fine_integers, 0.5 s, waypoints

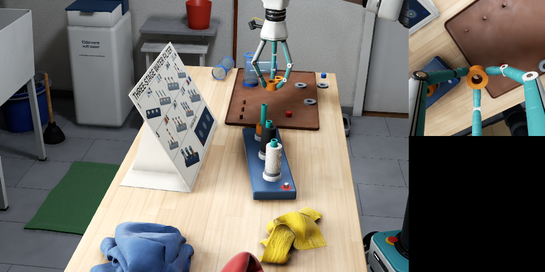R 517 -183 963, 0 0 -100, -98 -18 0, 34, tips 0 -23 199, 21 12 199, -21 12 199. Base. Camera 1021 1439 1642, -16 -88 -46, -98 18 0
51746,-18307,96280,24102,-20100,-8,3442,0,-2280,19925,2067,1214,19921,-2072,1222,19925,0,0,0

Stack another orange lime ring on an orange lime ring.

57237,-5192,100580,24135,-20132,15,1982,0,-1599,19756,1140,662,19622,-1136,674,19619,-7,-10,1
